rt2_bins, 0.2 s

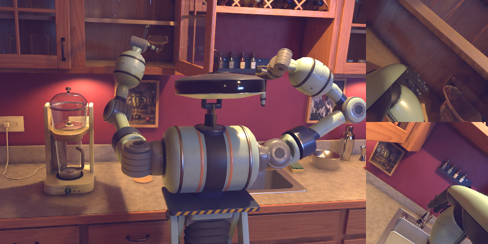R 303 -258 1443, 30 0 -96, 96 0 30, 96, tips 15 -12 123, 21 106 124, 4 106 125, -13 107 122. L 756 124 1584, 67 -70 -25, -73 -69 -1, 73, tips 15 -2 125, 21 -90 125, 4 -91 125, -13 -91 121. Camera -1094 326 1709, 95 -20 -25, -19 -98 4

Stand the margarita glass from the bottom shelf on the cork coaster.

0 128 128 128 128 128 128 0 128 128 128 128 128 128 128 128 128 128 128 128 138 117 128 128 128 128 61 128 128 128 128 128 128 128 128 128 128 128 128
